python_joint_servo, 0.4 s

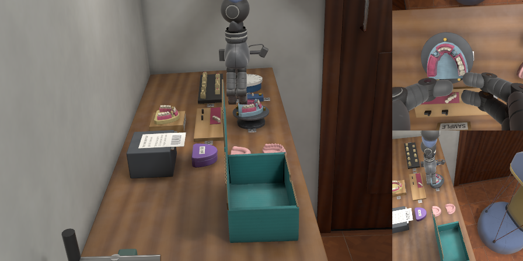R joints 114 50 -119 118 -74 9 84, 668 -308 86, 0 0 -100, 32 95 0, 13, tips 0 -19 158, 15 17 160, -15 17 160. Torso joints 629. Base. Camera 961 954 634, -11 -89 -44, -98 16 -8
arm.servo_j([1.997, 0.874, -2.080, 2.058, -1.294, 0.154, 1.459])
arm.gripper.move(0.013)
arm.move_thumb(0.000, -0.019, 0.158)
arm.move_index(0.015, 0.017, 0.160)
arm.move_middle(-0.015, 0.017, 0.160)
torso.move(0.629)
base.move(0.000, 0.000, 0.000)

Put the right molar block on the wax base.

arm.servo_j([1.962, 0.867, -2.078, 1.943, -1.293, 0.153, 1.844])
arm.gripper.move(0.016)
arm.move_thumb(0.000, -0.020, 0.158)
arm.move_index(0.015, 0.018, 0.160)
arm.move_middle(-0.015, 0.018, 0.160)
